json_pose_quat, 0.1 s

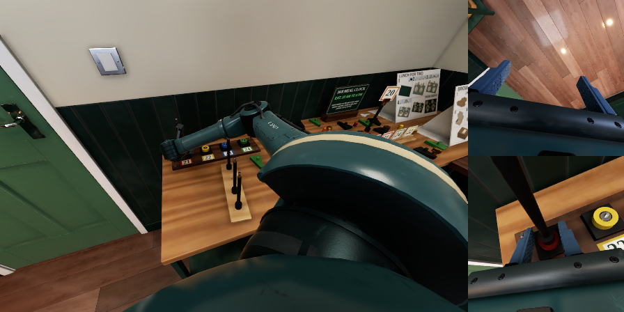R 621 -396 54, 57 -57 -59, -71 -70 -1, 40. L 291 439 221, 0 0 -100, -12 99 0, 110. Base. Head -53 40. Camera 80 -68 503, 46 -61 -64, -80 -60 0
{"right": {"position": [0.621, -0.396, 0.054], "rotation": [0.171, 0.821, -0.345, 0.421], "gripper": 0.040}, "left": {"position": [0.291, 0.439, 0.221], "rotation": [0.002, -0.059, 0.998, 0.002], "gripper": 0.110}, "base": [0.000, 0.000, 0.000], "head": [-0.924, 0.699]}

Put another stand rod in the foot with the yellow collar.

{"right": {"position": [0.621, -0.396, 0.057], "rotation": [0.172, 0.821, -0.345, 0.421]}}
